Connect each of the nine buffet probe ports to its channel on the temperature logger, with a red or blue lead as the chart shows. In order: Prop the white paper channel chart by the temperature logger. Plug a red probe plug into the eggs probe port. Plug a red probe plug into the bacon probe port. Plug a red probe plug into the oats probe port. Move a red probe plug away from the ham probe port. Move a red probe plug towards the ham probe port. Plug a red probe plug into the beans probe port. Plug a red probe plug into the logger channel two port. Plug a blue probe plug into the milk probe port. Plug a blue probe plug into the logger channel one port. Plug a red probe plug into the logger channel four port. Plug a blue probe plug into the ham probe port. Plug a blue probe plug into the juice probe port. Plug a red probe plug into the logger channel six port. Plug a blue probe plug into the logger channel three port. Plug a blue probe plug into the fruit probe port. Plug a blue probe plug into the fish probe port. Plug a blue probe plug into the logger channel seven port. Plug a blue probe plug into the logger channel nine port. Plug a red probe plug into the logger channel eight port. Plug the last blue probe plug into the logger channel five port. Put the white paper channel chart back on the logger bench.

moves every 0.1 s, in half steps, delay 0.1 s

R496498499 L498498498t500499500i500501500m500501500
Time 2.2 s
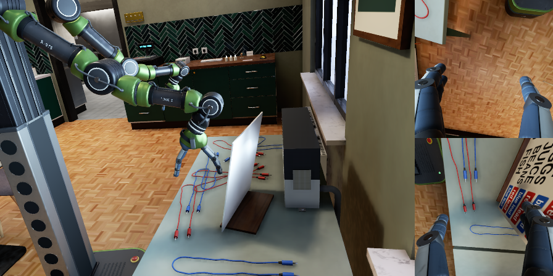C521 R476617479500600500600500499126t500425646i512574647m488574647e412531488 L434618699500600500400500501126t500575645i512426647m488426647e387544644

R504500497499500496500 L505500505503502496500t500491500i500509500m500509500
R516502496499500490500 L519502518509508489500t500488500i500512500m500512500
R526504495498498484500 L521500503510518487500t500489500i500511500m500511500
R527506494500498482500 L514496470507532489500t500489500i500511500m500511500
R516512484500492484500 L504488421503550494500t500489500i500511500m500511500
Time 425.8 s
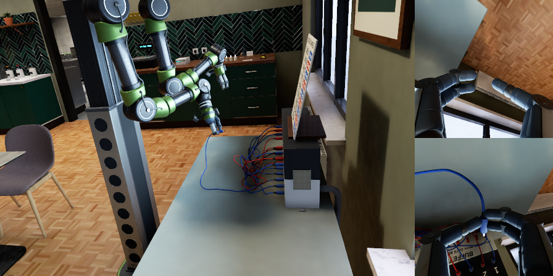C521 R496629597531592523507473596005t500489627i512510630m488511631e422573537 L511599703516599502473502596025t500521630i512480631m488480630e440574639

R535492456491500508500
R564488427486500513500
R585484402481500516500
R598480385478500519500
R602480376478500519500t500509495i500492495m500489494 L498498498
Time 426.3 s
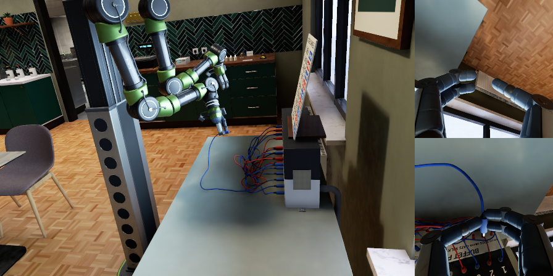C521 R507628585523596516508481598005t500489627i512510630m488511631e429572540 L511599703516599502473502596025t500521630i512480631m488480630e440574639

R603482378479500519500t500510494i500491494m500488493
R602486386481500516500t500511493i500490494m500487492
R599490399486500511500
R596494412491500506500
R594498423
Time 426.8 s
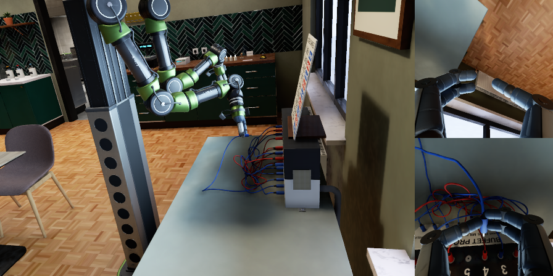C521 R526625564512599505510494599004t500489626i512510630m488511631e442568542 L511599703516599502473502596025t500521630i512480631m488480630e440574639

R592504431
R580510444
R569516459
R554520474
R542522485
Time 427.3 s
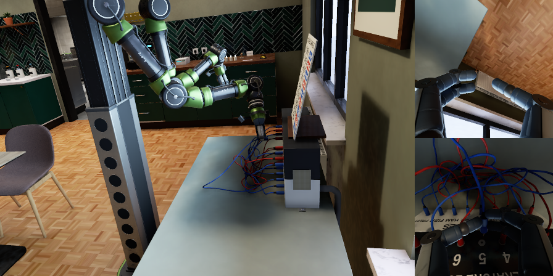C521 R543627551511599503510496599004t500489626i512510630m488511631e457562542 L511599703516599502473502596025t500521630i512480631m488480630e440574639

R527518492
R517510494t500508497i500492496m500490495
R509504496t500507497i500493496m500491495
hold
Rm500490494
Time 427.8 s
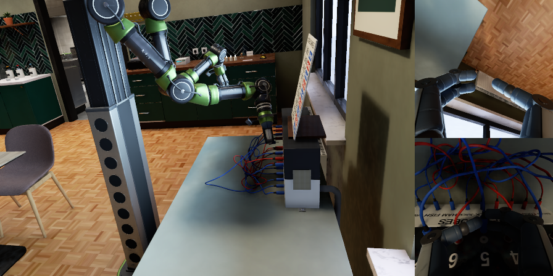C521 R550630549511599503510496599004t500489627i512510630m488511632e463559542 L511599703516599502473502596025t500521630i512480631m488480630e440574639

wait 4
R497498497
hold
R495498497
hold
hold
hold
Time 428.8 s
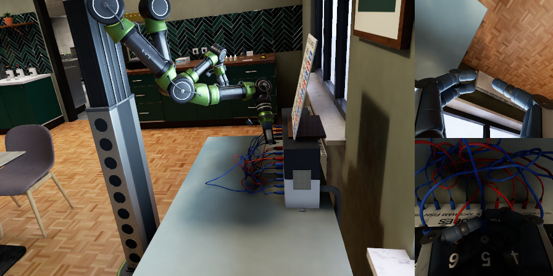C521 R550630549512599503510496599004t500489627i512510630m488511632e463559542 L511599703516599502473502596025t500521630i512480631m488480630e440574639

R507502496
R516504497
R522502495
R522500495
R519498494
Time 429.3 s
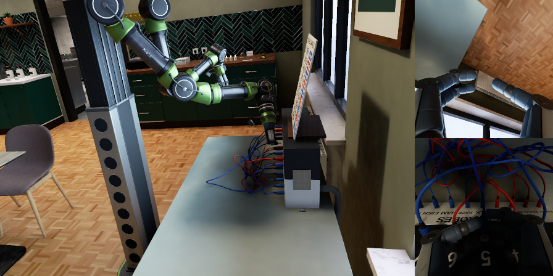C521 R553631548511599503510496599004t500489627i512510630m488511632e466556543 L511599703516599502473502596025t500521630i512480631m488480630e440574639

R517496494
R511498496
R507498496500500498500t500509495i500492495m500489493
R505498497t500510494i500490495m500488493
Rt500511493i500489494m500487492
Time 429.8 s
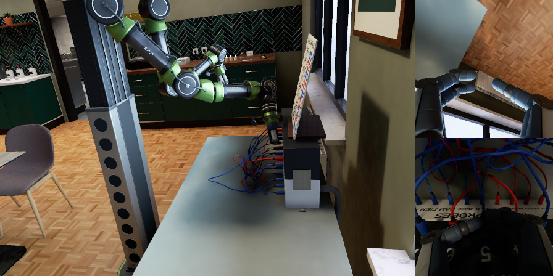C521 R555631548512599503509496599004t500489627i512510630m488511632e469554543 L511599703516599502473502596025t500521630i512480631m488480630e440574639

hold
hold
R509496496t500513491i500488492m500485490
R517494494t500514491i500487492m500484490
R525492495
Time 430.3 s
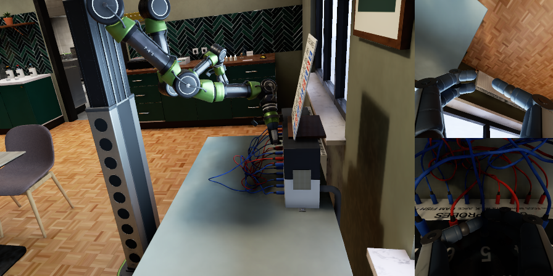C521 R556631548512599503509496599003t500490626i512510630m488511632e469554543 L511599703516599502473502596025t500521630i512480631m488480630e440574639

R529492494
R531490493
R527492494
hold
R525494493
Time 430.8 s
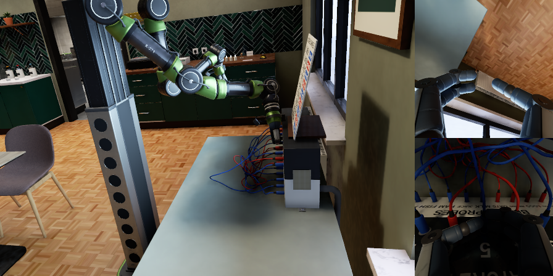C521 R558631548511599502510497599003t500491626i512510631m488511632e474551544 L510598703516599502473502596025t500521630i512480631m488480630e440574639

R525496493
R523496493
R515498495
R505500497
R497502497
R491504498
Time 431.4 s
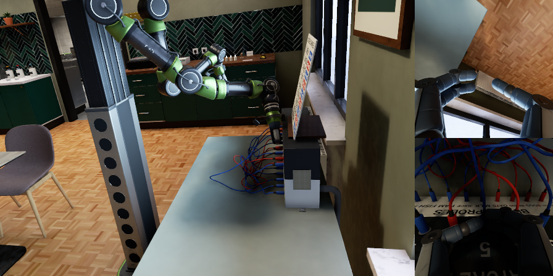C521 R557631548512599502510496599003t500491626i512510631m488511632e473551543 L510599703516599502473502596025t500521630i512480631m488480630e440574639

R489504498
hold
hold
hold
hold
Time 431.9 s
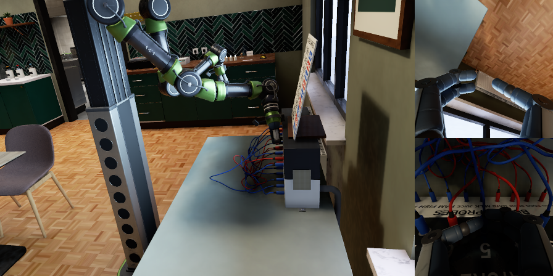C521 R557631548512599503510496599003t500491626i512510631m488511632e471553543 L511599703515599502473502596025t500521630i512480631m488480630e440574639

hold
R495500497t500511493i500488492m500486491
R497498495t500502498i500497496m500495495
Rt500492502i500507499m500506498
Rt500488504i500510500m500509499
Rt500488505i500510501m500509500
Rt500494502i500506501
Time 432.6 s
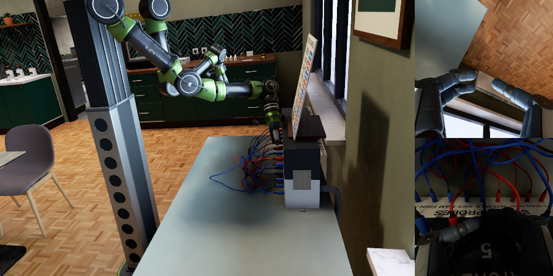C521 R557631547512599503510496599014t500484627i512515630m488515630e471553543 L511599703516599502473502596025t500521630i512480631m488480630e440574639

Ri500502500m500502500
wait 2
Lt500502502i500498502m500498502
Lt500514511i500487510m500487511
Lt500533517i500467516m500468517
Lt500544513i500459513m500459513
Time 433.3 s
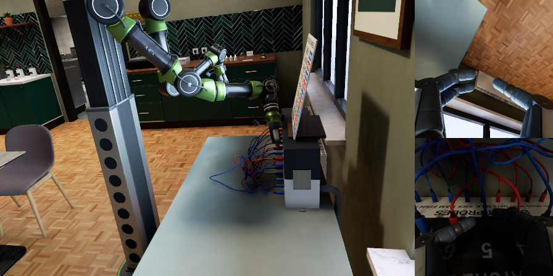C521 R557631547512599503510496599025t500478629i512521630m488521631e470553543 L511599703516599502473502596033t500526634i512476635m488476635e440574639

Lt500537504i500465505m500465505
Lt500521499
Lt500509498i500488498m500488498
Li500493499
Lt500502500
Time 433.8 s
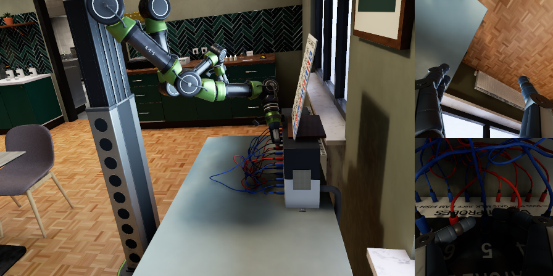C521 R557631547512599503510496599025t500478629i512521630m488521631e470553543 L511599703516599502473502596126t500574645i512429647m488429647e440574639

R494486499 L505492487500506498500t500491500i500510500m500509500
R482464502 L519480465501516496500t500487500i500512500m500513500
R463448500500502500500 L538462437503530493500i500511500m500512500
R439442493 L556444408502544489500t500489500i500511500m500511500
R420448468500506500500 L567430385504554489500t500488500i500511500m500511500
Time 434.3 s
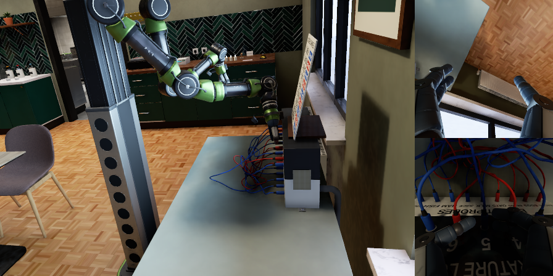C521 R555627548512599503510496599025t500478629i512521630m488521631e467556542 L514596698517598502480502598107t500563646i512438647m488439647e440574638

R404458433500512500500 L573420372504558489500t500488500i500511500m500511500
R395466400500516500500 L571416366506560490500t500489500i500511500m500511500
R388470379500518500500 L569414364507558492500t500488500i500511500m500512500
R386472371498520500500 L567412363507558494500t500488500i500511500m500512500
R386472369498520498500 L565410363507556494500t500489500i500512500m500511500
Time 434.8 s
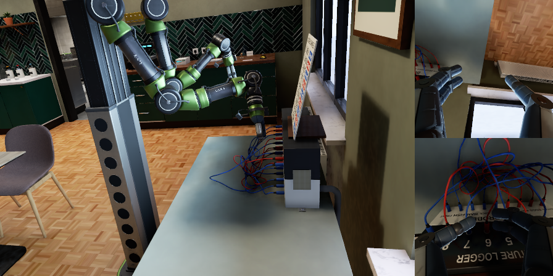C521 R537618535513599502517496598025t500478629i512521630m488521631e448567535 L528581674523597497519498598073t500546646i512455647m488456647e442574638

R386472369498520498500 L562410362507556496500t500496500i500503500m500503500
R386472371498520498500 L558412363508554498500t500486497i500511498m500511498
R384472371498522500500 L558412361508552500500t500496499i500503499m500503499
R384472371498522500500 L556412359509552502500t500488497i500511498m500510498
R386472371498522500500 L555412357509550504500t500504501i500499501m500498501
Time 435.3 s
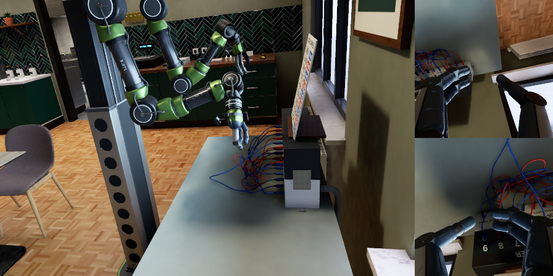C521 R513612506514599499532496595025t500478629i512521630m488521630e424573528 L543562644523597494557491582044t500530644i512468646m488469646e462570634

R386472371498520500500 L553414358509550504500
R386472371498520500500 L553416356508548507500
R386472371498520498500 L553416356508548507500t500503501
R386474371496520499500 L552418354508546507500
R386474371496520499500 L552420354508546509500
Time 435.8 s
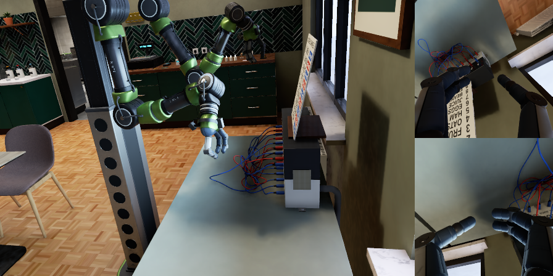C521 R492607482514599497544496590025t500478629i512521630m488521630e414574528 L553547618517598494579490560049t500534645i512468647m488468647e479563624

R386472371496520501500 L554422351508546509500
R386472371498520500500 L554426351508546510500
R388472371498520500500 L554430351508544510500
R391472372496520501500 L554432349506544511500
R399474385496518501500 L555436349504542511500
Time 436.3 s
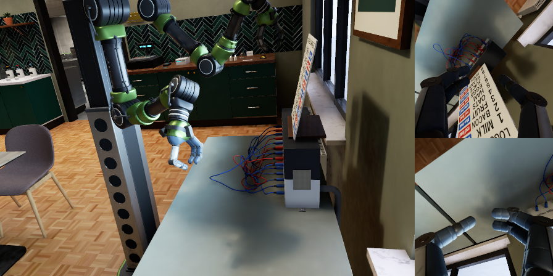C521 R470602456514599495556496583025t500478629i512521630m488521630e412574530 L564532588508600497595493531050t500534646i512468647m488468647e496547607

R416478405496516501500 L557438349504542511500
R441486435 L559444348504542511500
R468492464498506500500 L559448348503542514500
L558454352501540514500
R493496497 L556460361501536512500
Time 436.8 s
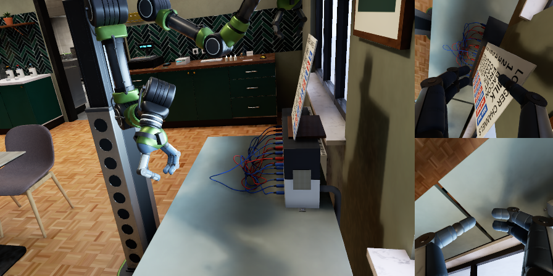C521 R455598438514599492564497577025t500478629i512521630m488521630e416574525 L576520557498600501600502502050t500534646i512468647m488468647e507523591

L551470376498532511500
L538490408498524509500
L524506440497516505500
L514514468
L507512486498504500500
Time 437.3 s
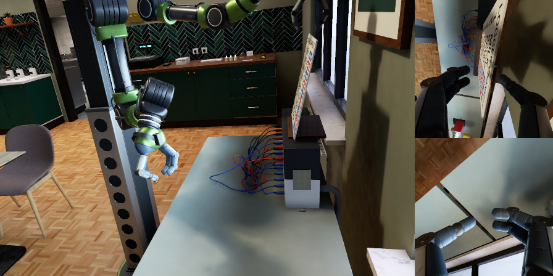C521 R454598437513599492564498577025t500478629i512521630m488521630e416574525 L586516532490599503598510481050t500534646i512468647m488468647e511496581

hold
L500502500
hold
hold
hold
hold
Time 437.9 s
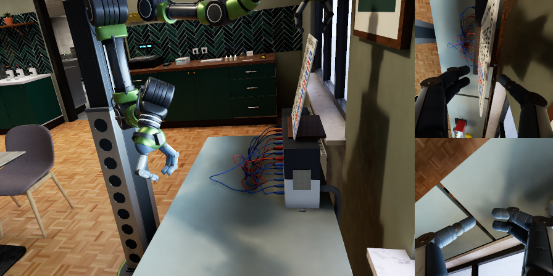C521 R454598437513599492564498577025t500478629i512521630m488521630e416574525 L587517530490599502597510479050t500534646i512468647m488468647e511494581

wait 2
R499498504
R501498506 L495498507
hold
L495498507
L497498507
hold
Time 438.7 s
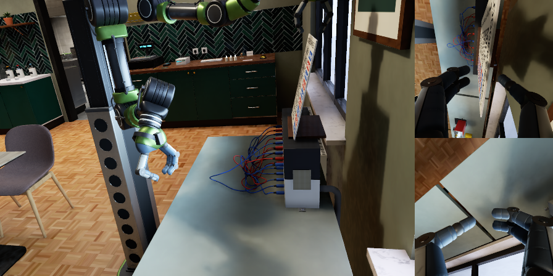C521 R455598438513599492564498577025t500478629i512521630m488521630e416574525 L586517531490599502597510480050t500534646i512468647m488468647e511495581

hold
hold
L497514503t500491500i500509500m500508500
L497530503t500497499i500503499m500502499
L497546505t500487497i500510498m500510498
L497552505t500495500i500505500m500505500
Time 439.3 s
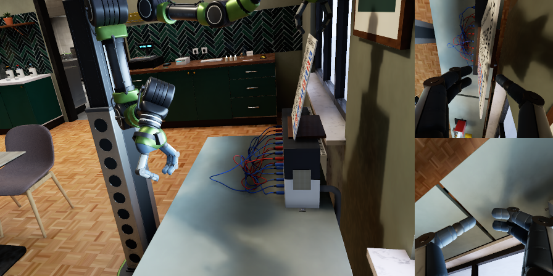C521 R455598438513599492564498577025t500478629i512521630m488521630e416574525 L586519531490599502597510480041t500529645i512472647m488472646e511496581

L497552505
L497546503t500499501i500503501m500503501
L497532503t500492498i500506499m500506499
Lt500482494i500514496m500514496
Lt500497499i500503499m500503499
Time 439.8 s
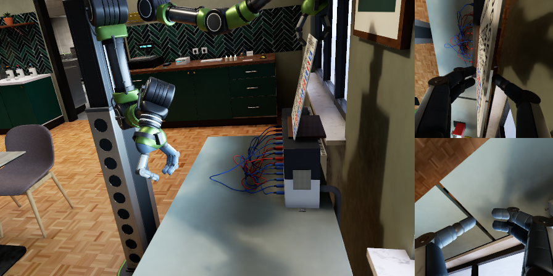C521 R455598438513599492564498577025t500478629i512521630m488521630e416574525 L586529531490599502597511480026t500522645i512479646m488478646e510503582

Lt500507502i500496501m500496501
hold
hold
Lt500498501i500503501m500503501
Lm500503501
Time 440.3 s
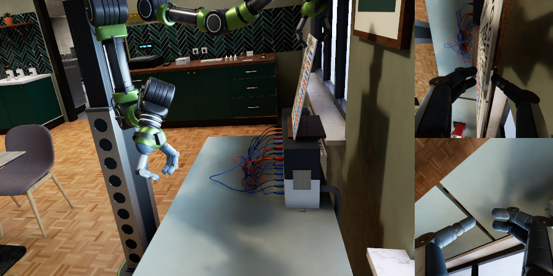C521 R455598438513599492564498577025t500478629i512521630m488521630e416574525 L586530531490599502597510480025t500522645i512480646m488479646e510503582

Lt500496500i500504500m500504500
Lt500495500i500505500m500505500
Li500505500m500505500
Lt500496500i500505500m500505500
Lt500496500i500505500m500505500
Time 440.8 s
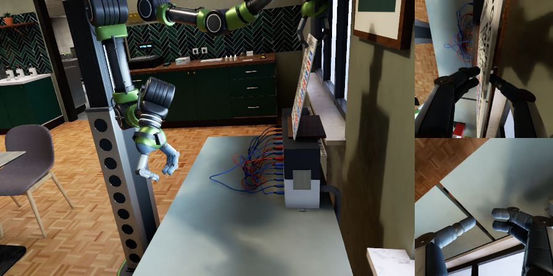C521 R455598438513599492564498577025t500478629i512521630m488521630e416574525 L586530531490599502597510480014t500516645i512486647m488485647e510503582

Lt500496500i500505500m500505500
Lt500496500i500505500m500505500
Lt500496500i500506500m500505500
Lt500499500i500501499m500501499
Lt500488494i500511495m500510495
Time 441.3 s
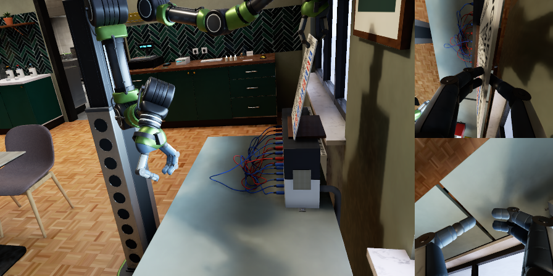C521 R455598438513599492564498577025t500478629i512521630m488521630e416574525 L586530531490599502597510480003t500511646i512492648m488491647e510503582

Lt500475485i500520489m500520489
L499498504t500468478i500527484m500526485
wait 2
Lt500470480
hold
L497494505
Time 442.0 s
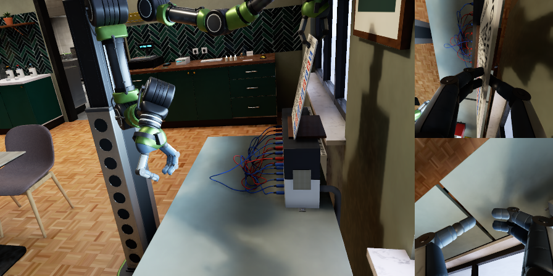C521 R455598438513599492564498577025t500478629i512521630m488521630e416574525 L586530531489599502597511480000t500509644i512493646m488493646e510503582

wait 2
L485478505
L470462504
L450456494
L430456480
L406472461
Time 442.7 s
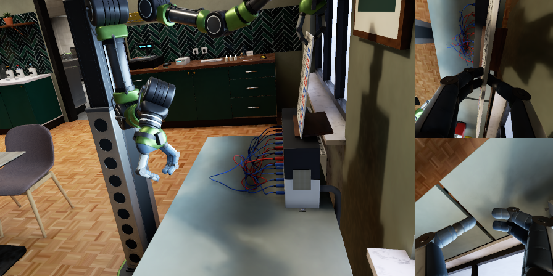C521 R455598438513599492564498577025t500478629i512521630m488521630e416574525 L582526531490599502597510480000t500508644i512493646m488493646e508507581

L386482447
L374492437
L369496432
L367496432
L367496432
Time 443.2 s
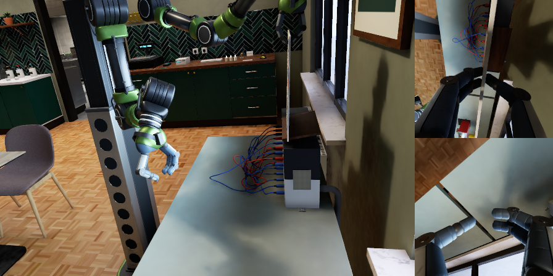C521 R455598438513599492564498577025t500478629i512521630m488521630e416574525 L562524520490599502597510479000t500508643i512493646m488492646e499514574

L367496432
L369496432
L367498432
L366496431
L366500431t500472482i500527484m500526485
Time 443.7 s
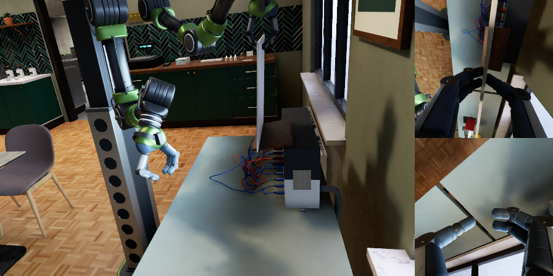C521 R455598438513599492564498577025t500478629i512521630m488521630e416574525 L536524506490599502597510480000t500508643i512493646m488492646e485519565

L370506430
L383534433500502500500
L402566433500504500500
L426600440500506500500
L447622444498506500500
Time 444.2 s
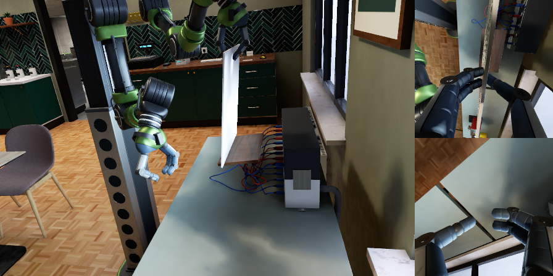C521 R455598438513599492564498577025t500478629i512521630m488521630e416574525 L510532490490599503597510478000t500508644i512493646m488493646e469522559

L460636449498506500500
L467640450498506500500
L469640451
L470634457498506498500
L477624470
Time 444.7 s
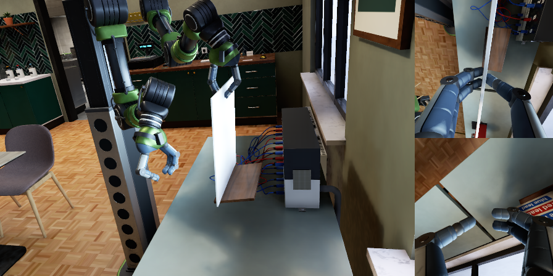C521 R455598438513599492564498577025t500478629i512521630m488521630e416574525 L503557479489599503596511475000t500508644i512493646m488493646e464527560

L487612486
L503594503
L517576521
L528552535
L534530544
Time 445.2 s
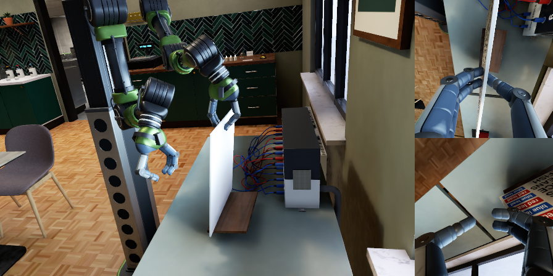C521 R455598438513599492564498577025t500478629i512521630m488521630e416574525 L502580476490599503596511473000t500508644i512493646m488493646e462531561

L531520540
L525520531
L520522518
L522518508
L529512500
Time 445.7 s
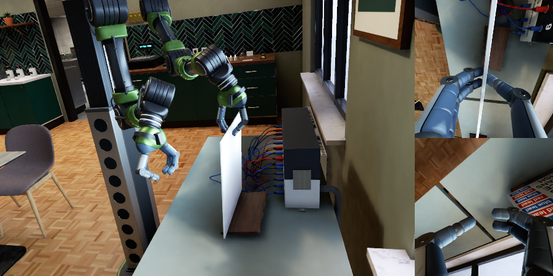C521 R455598438513599492564498577025t500478629i512521630m488521630e416574525 L508587482490599502596510473000t500508644i512493646m488493646e464536566

L534506495
L538504494i500528483
L536504494
L526502498
L513498501
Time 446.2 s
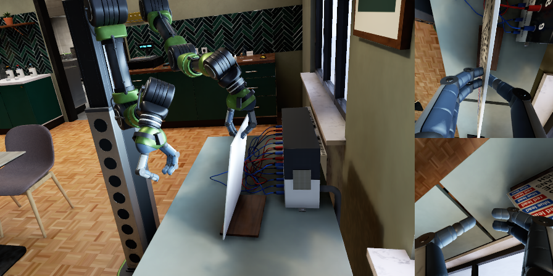C521 R455598438513599492564498577025t500478629i512521630m488521630e416574525 L515589481490599503596511473000t500508644i512493646m488493646e468531564

L503500503
hold
L497498505
hold
L497500505t500484492i500515493m500514494
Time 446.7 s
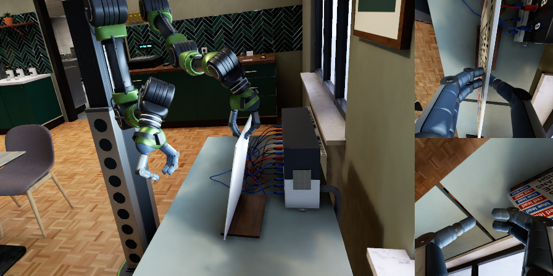C521 R455598438513599492564498577025t500478629i512521630m488521630e416574525 L516590481490599503596511473000t500509644i512493646m488493646e470529563

Lt500499500i500501500m500501500
Lt500501500i500499500m500499500
L497500505t500502500i500497500m500497500
Lt500502499i500496500m500496500
Lt500507500i500490500m500491500
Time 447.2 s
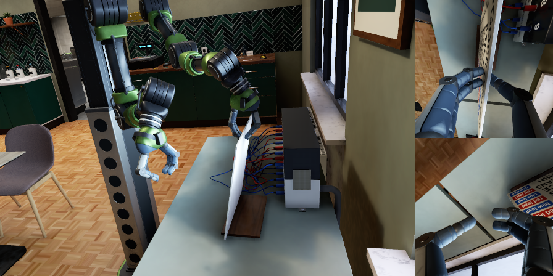C521 R455598438513599492564498577025t500478629i512521630m488521630e416574525 L517590481490599503596510473005t500513645i512491646m488491646e469529563

Lt500518500i500482500m500483500
Lt500520500m500485500
Lt500512500
Lt500501500m500495500
hold
